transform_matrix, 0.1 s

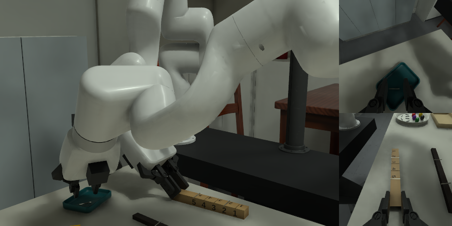R 402 -10 32, -14 72 -69, 98 19 0, 21. L 552 -105 49, -19 -57 -80, -95 32 0, 31. Camera 938 516 340, -69 -69 -21, -71 71 -1
right matrix: -0.129 0.982 -0.138 0.402 0.673 0.189 0.715 -0.010 0.728 -0.001 -0.685 0.032; gripper: 0.021
left matrix: -0.258 -0.946 -0.195 0.552 -0.756 0.323 -0.569 -0.105 0.601 0.000 -0.799 0.049; gripper: 0.031

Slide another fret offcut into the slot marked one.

right gripper: 0.000
left matrix: -0.211 -0.964 -0.160 0.545 -0.778 0.265 -0.570 -0.072 0.592 0.004 -0.806 0.061
